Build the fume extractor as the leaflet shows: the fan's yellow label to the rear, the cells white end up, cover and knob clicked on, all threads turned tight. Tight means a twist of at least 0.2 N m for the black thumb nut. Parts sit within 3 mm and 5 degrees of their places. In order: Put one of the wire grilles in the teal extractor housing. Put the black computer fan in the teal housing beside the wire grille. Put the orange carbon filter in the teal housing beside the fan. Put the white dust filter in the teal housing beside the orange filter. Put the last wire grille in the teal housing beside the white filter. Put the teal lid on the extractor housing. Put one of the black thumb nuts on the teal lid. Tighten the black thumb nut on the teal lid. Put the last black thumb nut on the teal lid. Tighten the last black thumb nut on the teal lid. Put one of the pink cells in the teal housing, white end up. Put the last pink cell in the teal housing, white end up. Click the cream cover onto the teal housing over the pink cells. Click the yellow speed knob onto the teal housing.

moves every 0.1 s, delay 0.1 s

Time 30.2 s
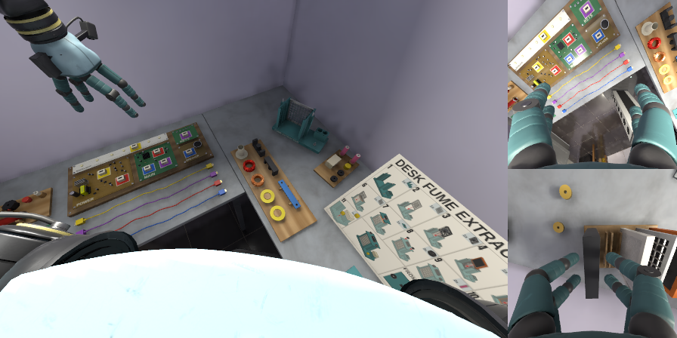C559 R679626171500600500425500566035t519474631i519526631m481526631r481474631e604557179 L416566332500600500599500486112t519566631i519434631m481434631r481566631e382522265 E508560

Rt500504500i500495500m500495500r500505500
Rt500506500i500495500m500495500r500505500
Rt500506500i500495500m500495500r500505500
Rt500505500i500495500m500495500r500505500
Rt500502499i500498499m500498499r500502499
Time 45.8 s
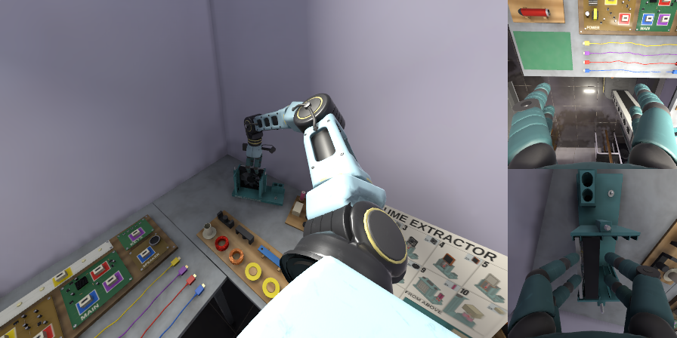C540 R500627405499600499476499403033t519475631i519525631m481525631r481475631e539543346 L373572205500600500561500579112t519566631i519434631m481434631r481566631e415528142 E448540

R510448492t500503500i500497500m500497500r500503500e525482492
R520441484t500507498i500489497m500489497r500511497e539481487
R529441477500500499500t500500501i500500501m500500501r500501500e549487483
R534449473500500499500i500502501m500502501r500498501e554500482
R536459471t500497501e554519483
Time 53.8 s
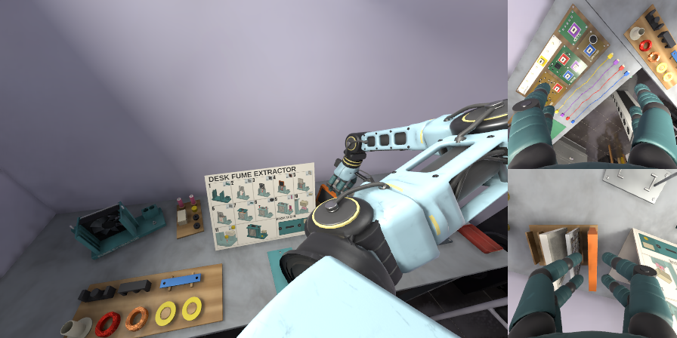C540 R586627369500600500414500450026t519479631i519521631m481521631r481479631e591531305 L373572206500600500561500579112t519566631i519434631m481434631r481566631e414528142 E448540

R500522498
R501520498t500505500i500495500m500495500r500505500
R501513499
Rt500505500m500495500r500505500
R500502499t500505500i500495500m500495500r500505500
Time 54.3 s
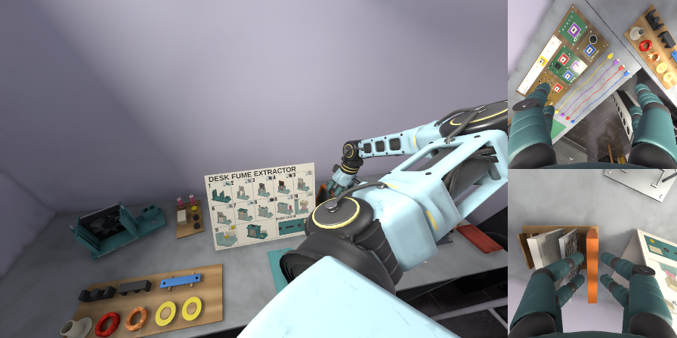C540 R586634369500600500414500450020t519482631i519518631m481518631r481481631e591533308 L373572206500600500561500579112t519566631i519434631m481434631r481566631e414528142 E448540

Rt500505500i500495500m500495500r500505500e502504499
Rt500505500i500495500m500495500r500505500
Rt500502499i500496499m500496499r500504499
Rt500508496i500487494m500487494r500512494
Rt500514493i500478489m500478489r500521489
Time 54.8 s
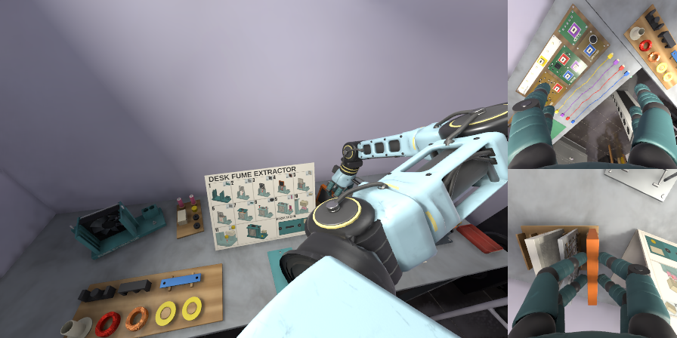C540 R586635369500600501414501450012t519486632i519515632m481515632r481485632e591534308 L373572206500600500561500579112t519566631i519434631m481434631r481566631e414528142 E448540

Rt500515493i500476488m500476488r500523488
Rm500477488
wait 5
R500488499
R500475499
R500457499
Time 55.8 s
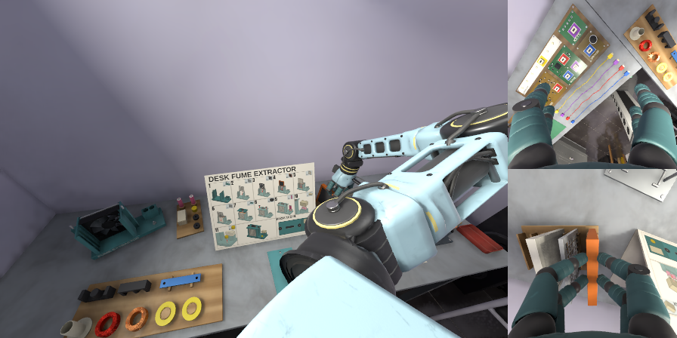C540 R586633369500600500414501450010t519487630i519513631m481513631r481487630e591534307 L373572206500600500561500579112t519566631i519434631m481434631r481566631e414528142 E448540

R500443499
R499432499e500480477
R497426499499500501500
R495422499
R492421499
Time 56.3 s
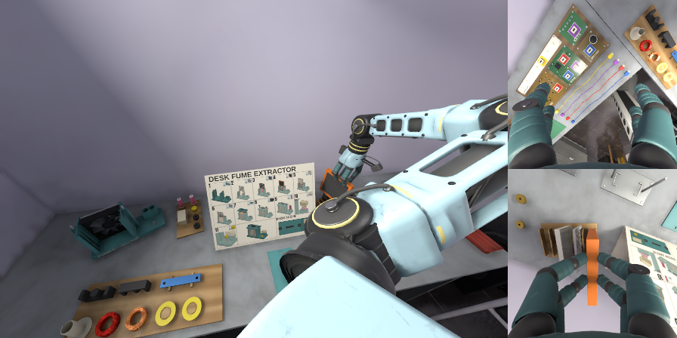C540 R585609369500600501414500450010t519487630i519513631m481513631r481487630e591526299 L373572206500600500561500579112t519566631i519434631m481434631r481566631e414528142 E448540

R488422500e495485486
R483423500e502499491
R477425500e507512498
R471428500500500500500e505511506
R463437500
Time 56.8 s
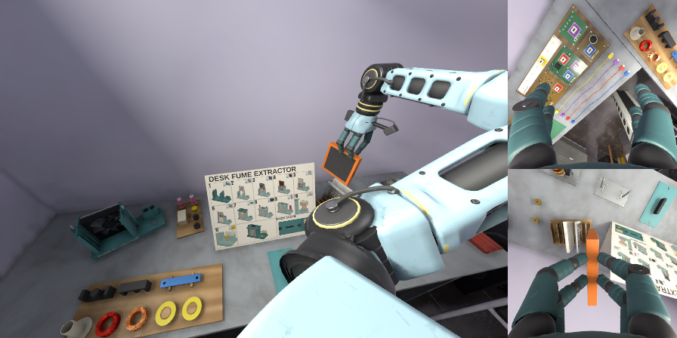C540 R579577370500600500414500449010t519487630i519513631m481513631r481487630e591522294 L373572206500600500561500579112t519566631i519434631m481434631r481566631e415528143 E448540

R455448501
R444465501
R436480501
R429493501
R426502502
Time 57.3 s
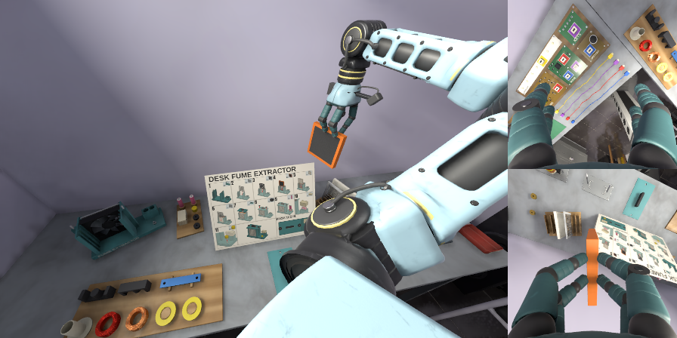C540 R558561370501600500414501450010t519487630i519513631m481513631r481487630e588520300 L373573206500600500561500579112t519566631i519434631m481434631r481566631e415528142 E448540

R429506502
R436507501
R449505500
R463504500
R478502499
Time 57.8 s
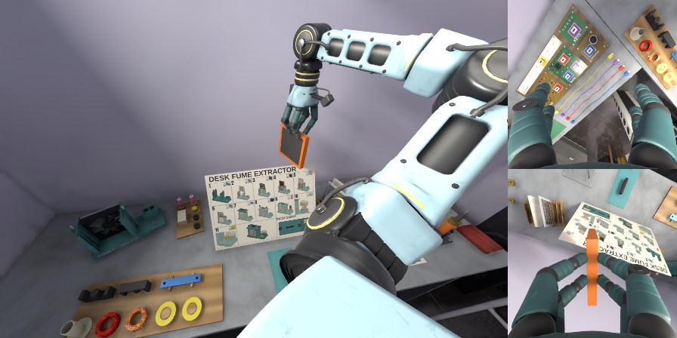C540 R532562371501600500414501449010t519487630i519513631m481513631r481487630e580517310 L373573206500600500561500579112t519566631i519434631m481434631r481566631e415528142 E448540

hold
R497500499
hold
hold
hold
B501500507
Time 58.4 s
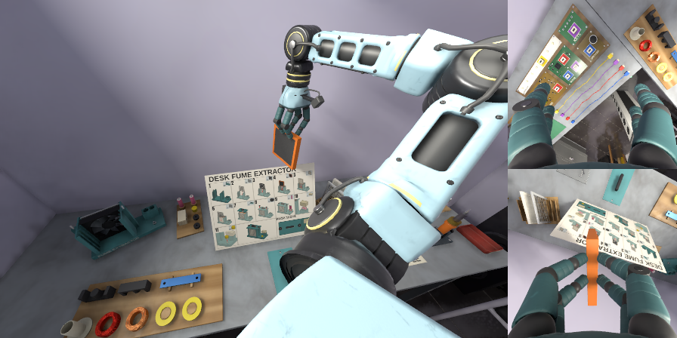C540 R528563371500600500414500450010t519487630i519513631m481513631r481487630e578517313 L373572206500600500561500579112t519566631i519434631m481434631r481566631e415528142 E448540

B502499519
B504498533
B506497545
B508496555
B509496563
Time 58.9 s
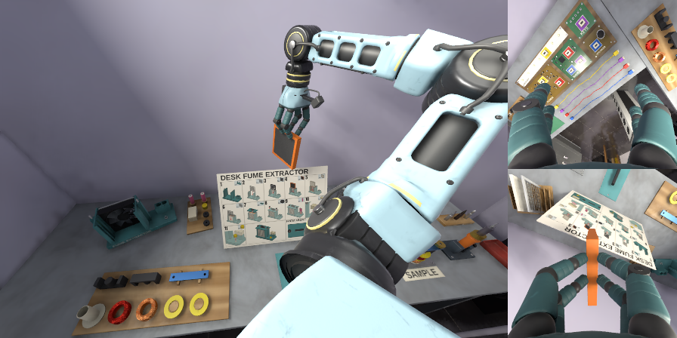C540 R528563371500600500414500450010t519487630i519513631m481513631r481487630e577517313 L373572206500600500561500579112t519566631i519434631m481434631r481566631e414528142 E448540

B509496570
B510495574
B510495576
B510496574
B509496570
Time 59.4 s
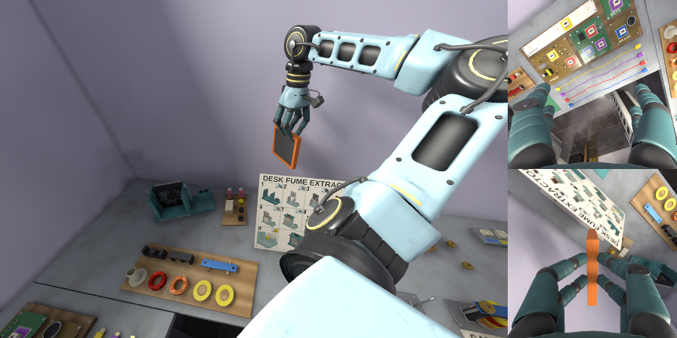C540 R528563371500600500414500450010t519487630i519513631m481513631r481487630e578517313 L373573206500600500561500579112t519566631i519434631m481434631r481566631e415528142 E448540

B509496564
B508496555
B506497545
B504498533
B502499520
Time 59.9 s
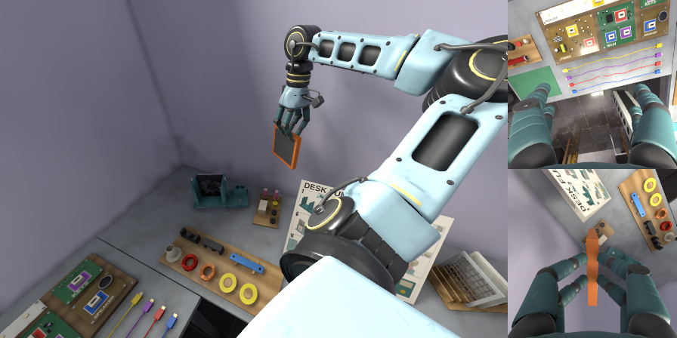C540 R528563371500600500414500450010t519487630i519513631m481513631r481487630e578517313 L373573206500600500561500579112t519566631i519434631m481434631r481566631e415528142 E448540

hold
hold
hold
hold
hold
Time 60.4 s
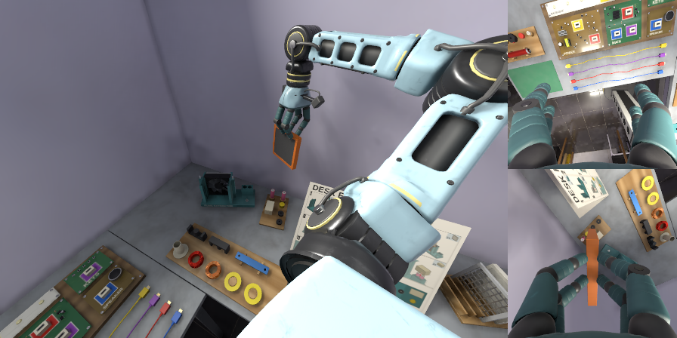C540 R528563371500600500414500450010t519487630i519513631m481513631r481487630e578517313 L373572206500600500561500579112t519566631i519434631m481434631r481566631e415528142 E448540

hold
Rt500513494i500476487r500522489
hold
hold
R492502501500498500500
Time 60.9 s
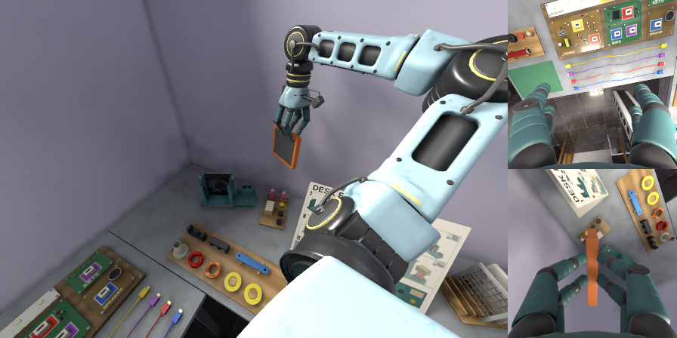C540 R528563371500600500414500450010t519487630i519513631m481513631r481487630e578517313 L373573206500600500561500579112t519566631i519434631m481434631r481566631e415528142 E448540

R480506505500495500500
R465511509500490500500
R454515512500484500500
R445519514500477501500
R440521516500472501500
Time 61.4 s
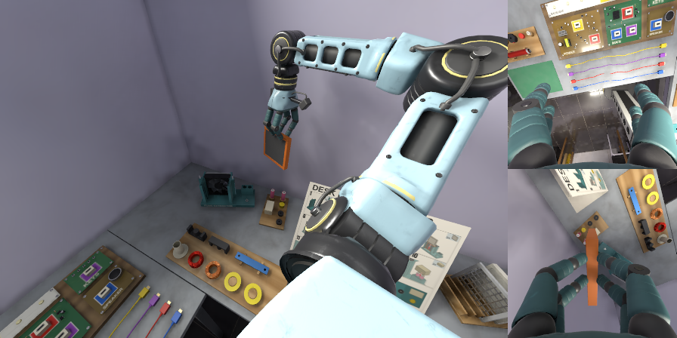C540 R519566374501600500419500442010t519487630i519513630m481513631r481487630e572517320 L373573206500600500561500579112t519566631i519434631m481434631r481566631e414528142 E448540

R437521516500468501500
R436522516500466501500
R436522516500465502500
R435522516500464502500
R434522516500466502500
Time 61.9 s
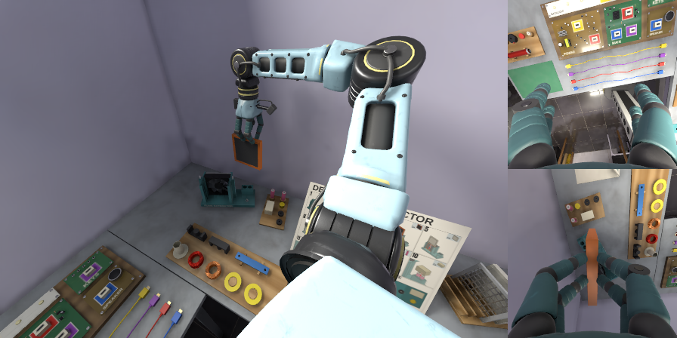C540 R494575380501600499451500413010t519487630i519513630m481513631r481487630e553518332 L373573206500600500561500579112t519566631i519434631m481434631r481566631e415528142 E448540

R434523516500468502500
R437527515500473502500
R444530513501478502500
R458535509501485502500
R473537505
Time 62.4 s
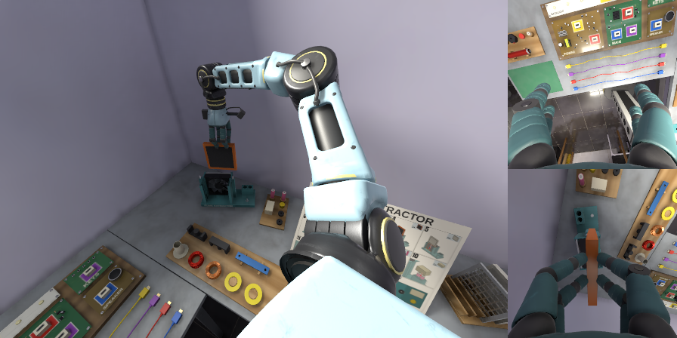C540 R469585387501600498490498400010t519487630i519513630m481513631r481487630e526522338 L373573205500600500561500579112t519566631i519434631m481434631r481566631e415528142 E448540

R486534502501496502500
R495527501
R499517500
hold
hold
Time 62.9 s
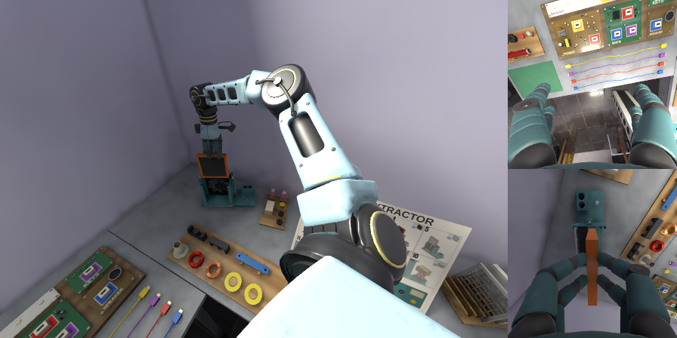C540 R461597389500600499498499400010t519487630i519513630m481513631r481487630e519528340 L374572205500600500561500579112t519566631i519434631m481434631r481566631e415529142 E448540

hold
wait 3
R502499499
R503499499
hold
hold
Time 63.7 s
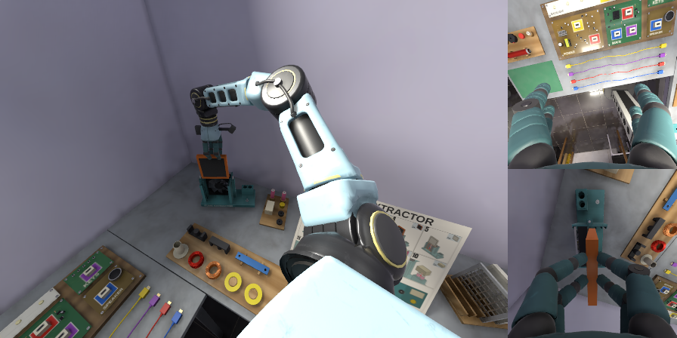C540 R461598389499600499498499400010t519487630i519513630m481513631r481487630e519529340 L373573205500600500561500579112t519566631i519434631m481434631r481566631e415528142 E448540

hold
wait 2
R502501498500500501500
R502503498
R502505498
R501506499
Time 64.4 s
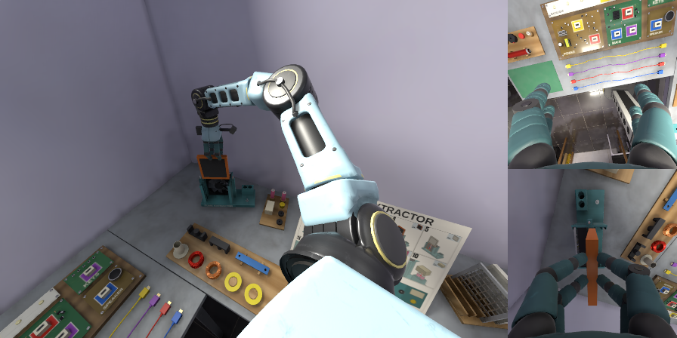C540 R462599389499600499498499400010t519487630i519513630m481513631r481487630e520528340 L373573205500600500561500579112t519566631i519434631m481434631r481566631e415528142 E448540

R501506499
R501506499
R501506499
R501506499
R501506499
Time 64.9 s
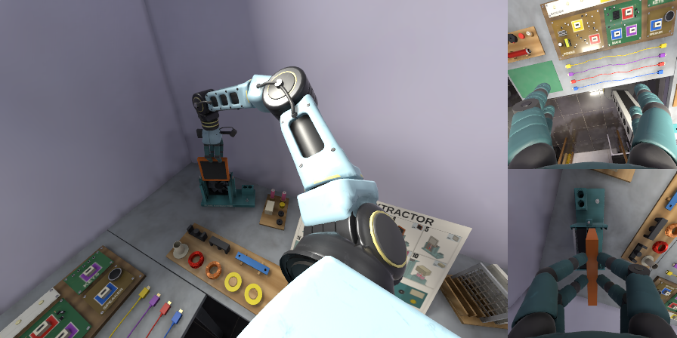C540 R462602389499600499498499400010t519487630i519513630m481513631r481487630e520529340 L373573205500600500561500579112t519566631i519434631m481434631r481566631e415528142 E448540

R501506499
R501506499
R502505499
hold
hold
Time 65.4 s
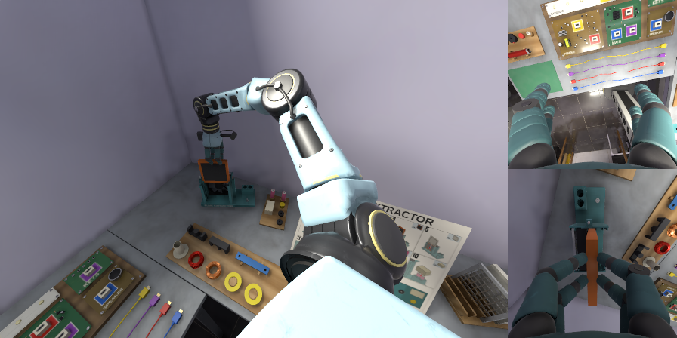C540 R462605389499600499498499400010t519487630i519513630m481513631r481487630e519530341 L373573205500600500561500579112t519566631i519434631m481434631r481566631e415528142 E448540

hold
hold
R501501499 L501502499
R501508499e499512501 L501509499e499508502
R501517499e499521501 L501518499e499517502
R501524499e499528501 L501525499e500524502
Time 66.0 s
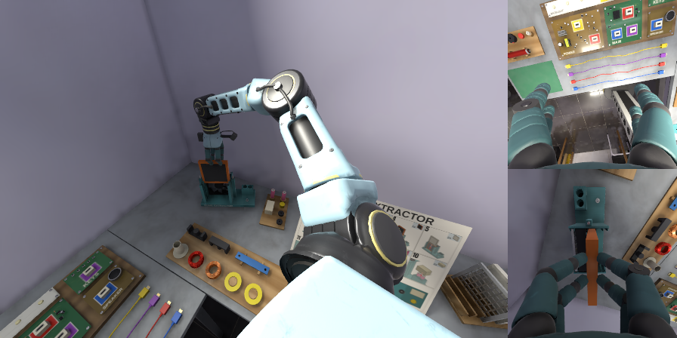C540 R462605389499600499498499400010t519487630i519513630m481513631r481487630e519530341 L373573205500600500561500579112t519566631i519434631m481434631r481566631e415528142 E448540

R501526499e499529500 L501525499e500526502
R501522499e499524500 L501521499e500521502
L502513499e500513501
hold
hold
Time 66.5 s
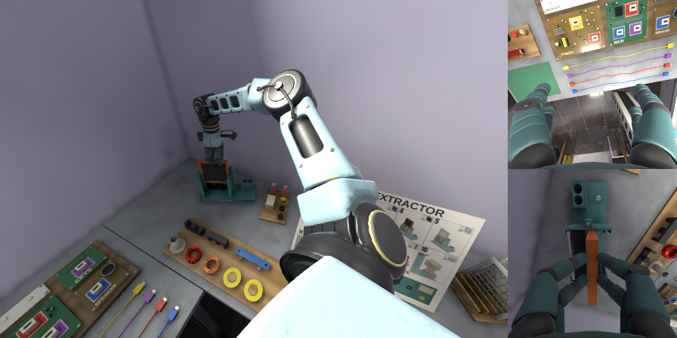C540 R462605389499600499498499400010t519487630i519513630m481513631r481487630e520530341 L374572205500600500561500579112t519566631i519434631m481434631r481566631e415528142 E448540

L501500499
hold
hold
hold
R501508500
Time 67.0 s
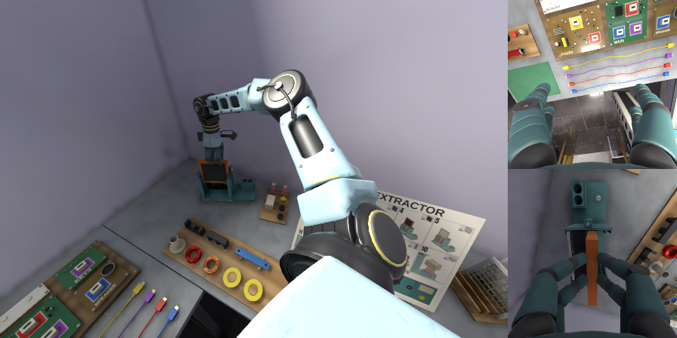C540 R462605389499600499498499400010t519487630i519513630m481513631r481487630e520531341 L373572205500600500561500579112t519566631i519434631m481434631r481566631e415528142 E448540

R501517500500500501500
R501527500
R501532500
R501530500
R501524499t500510496i500482491m500482491r500517492
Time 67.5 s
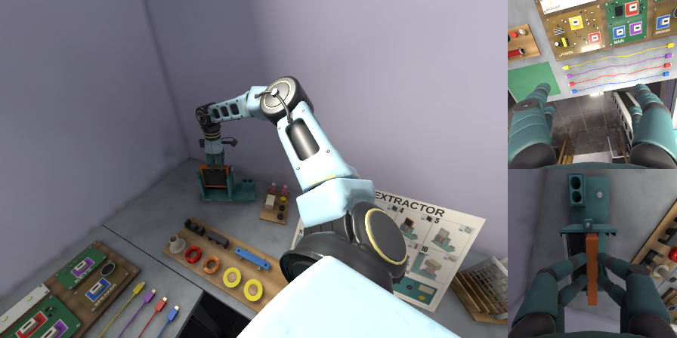C540 R462614389498600499498499400010t519487630i519513630m481513631r481487630e519534342 L373572205500600500561500579112t519566631i519434631m481434631r481566631e415528142 E448540

R500514499t500503499i500494498m500494498r500506498
Rt500499500i500501500m500501500r500499500
Rt500497500i500503500m500503500r500497500
Rt500496500i500505500m500505500r500496500
hold
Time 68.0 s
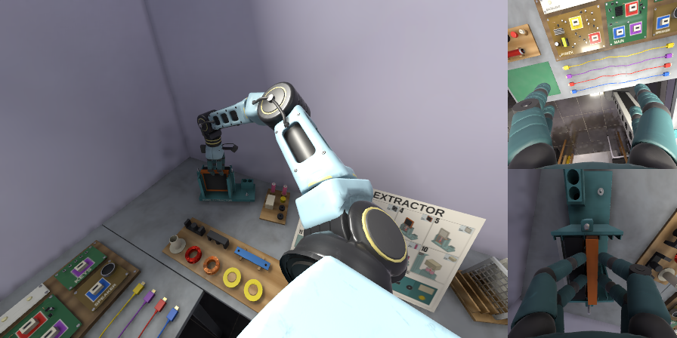C540 R461619389498600499498499400015t519484630i519516631m481515631r481484631e517536343 L373572205500600500561500579112t519566631i519434631m481434631r481566631e415528142 E448540

Rt500497500m500504500r500497500
Ri500502500
Rt500498500i500502500m500502500r500498500
hold
hold
Rr500499500
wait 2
R502488499
R503475498t500499500m500499500r500501500
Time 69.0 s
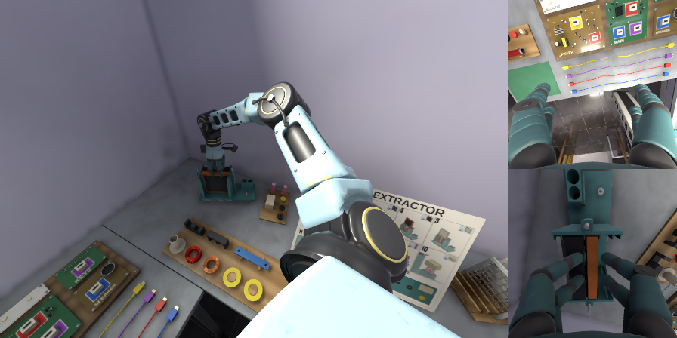C540 R461619389498600499498499400024t519480631i519520631m481520631r481480631e517536343 L373572205500600500561500579112t519566631i519434631m481434631r481566631e415528142 E448540

R506456495t500504499i500493498m500492498r500507498
R511442490t500499500i500499500m500499500r500501500
R518433483t500505498i500491497m500491497r500509497
R524431477500500499500t500499501i500502501m500503501r500498501e536467489
R528435474500500498500e539471487
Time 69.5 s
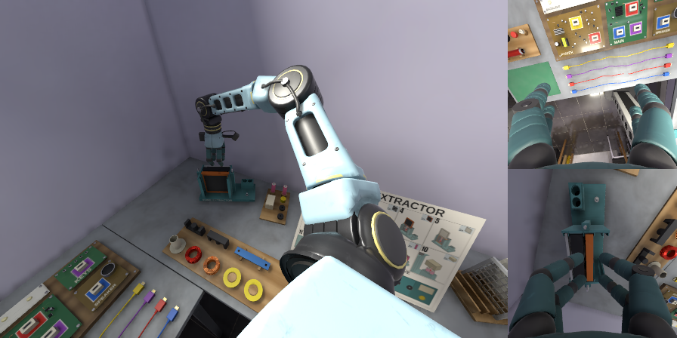C540 R464602386498600500498500400019t519481630i519517630m481516630r481483630e524527340 L373572205500600500561500579112t519566631i519434631m481434631r481566631e415528142 E448540

R529443474
R525456478500500498500i500503501r500497501
R519468483
R511481489
hold
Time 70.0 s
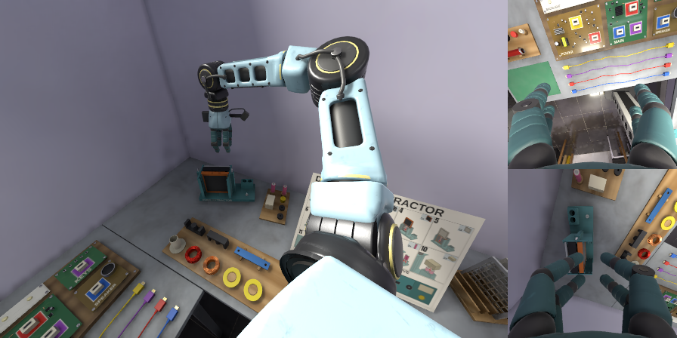C540 R474580378499600501498501400022t519480631i519519631m481519631r481481631e538518336 L373573206500600500561500579112t519566631i519434631m481434631r481566631e415528142 E448540

hold
hold
R502499499
hold
B499500498
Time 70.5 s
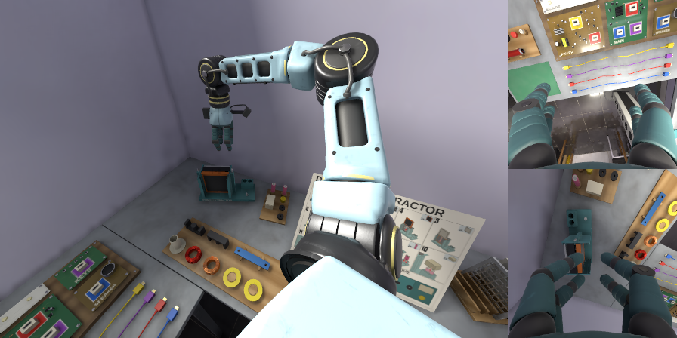C540 R475578376500600500498500400023t519480631i519519631m481519631r481481631e540517335 L373573206500600500561500579112t519566631i519434631m481434631r481566631e415528142 E448540

B498500491
B496500480
B494500470
B492501460
B490501451
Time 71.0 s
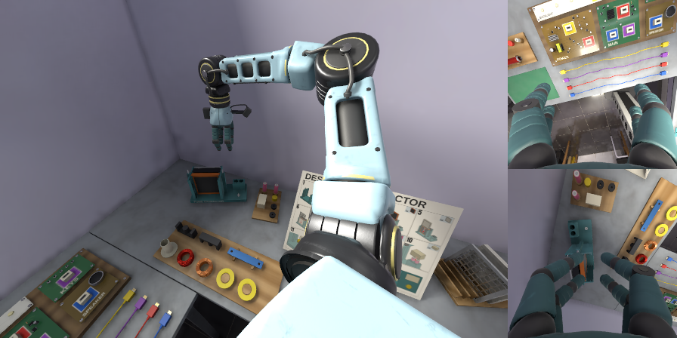C540 R475578376500600500498500400023t519480631i519519631m481519631r481481631e539517335 L373573205500600500561500579112t519566631i519434631m481434631r481566631e416528141 E448540

B488501443
B487501437
B486501431
B485501425
B484501422
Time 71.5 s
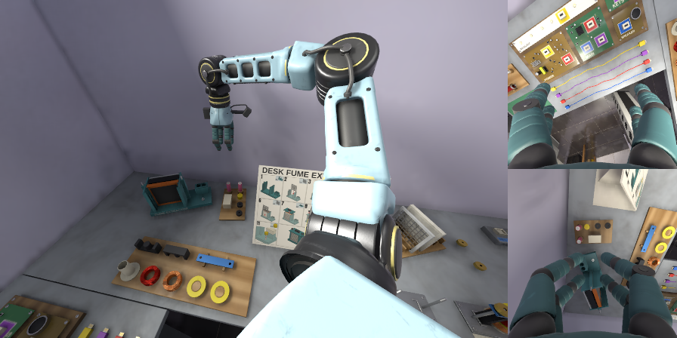C540 R475578376500600500498500400023t519480631i519519631m481519631r481481631e536517336 L373573205500600500561500579112t519566631i519434631m481434631r481566631e417528140 E448540

B484502420
B484502420
B484502420
B484501422
B485501426
